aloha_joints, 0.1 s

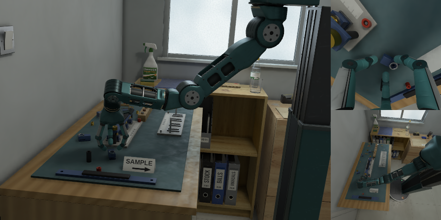R joints -17 42 58 -42 -95 -100, 605 79 904, 1 -3 -100, -36 93 -3, 45, tips 0 -31 152, 27 15 153, -27 15 152. Torso joints 713. Base. Camera 269 1308 1409, 11 -96 -27, -99 -12 5
[-0.297, 0.740, 1.015, -0.732, -1.661, -1.745, 0.31, 0.000, -0.031, 0.152, 0.027, 0.015, 0.153, -0.027, 0.015, 0.152, 0.713, 0.000, 0.000, 0.000]

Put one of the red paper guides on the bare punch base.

[-0.308, 0.771, 1.014, -0.748, -1.756, -1.608, 0.33, 0.000, -0.033, 0.152, 0.029, 0.016, 0.153, -0.029, 0.016, 0.152, 0.713, 0.000, 0.000, 0.000]
